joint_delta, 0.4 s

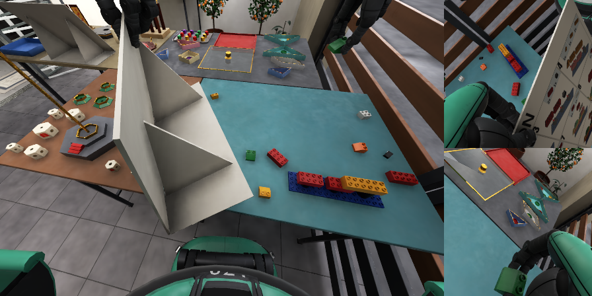R joints 108 60 -69 103 75 -87 38, 565 -248 1082, 0 0 -100, 100 5 0, 26, tips 15 25 124, 24 66 125, 7 66 125, -10 43 56, -22 42 51. L joints 112 46 -60 98 125 -106 -36, 406 143 1150, 4 17 -98, 24 96 17, 0, tips 25 -41 124, 23 -54 127, 5 -43 120, -10 -43 56, -22 -42 51. Torso joints 190. Base. Head 3 44. Camera 163 4 1224, 57 4 -82, 5 -100 -1

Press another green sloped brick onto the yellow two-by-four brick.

R550450523463606486373485t503527490i498485496m499486494r500500500l501499501 L501498500498500499500500t483474487i497513495m499509493r500500500l501501501 B500500500
